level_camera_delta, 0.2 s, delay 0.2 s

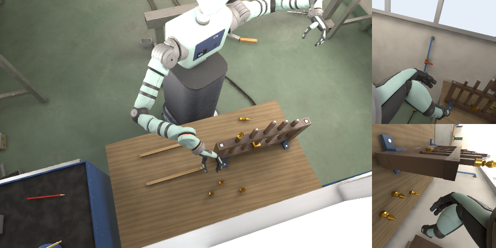R 130 1031 244, 11 64 -76, 99 -2 13, 35, tips 13 16 104, 18 63 105, 3 63 105. L 621 840 840, -54 50 -68, -79 0 62, 56, tips 13 -5 104, 18 -74 106, 4 -74 105. Base. Camera 1224, 1 91 42, 100 -1 0

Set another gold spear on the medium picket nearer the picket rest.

R503590464499485502499t500500500i501499500m500500500 L500500500500500500499t500500500i500500500m500500500 B500500500
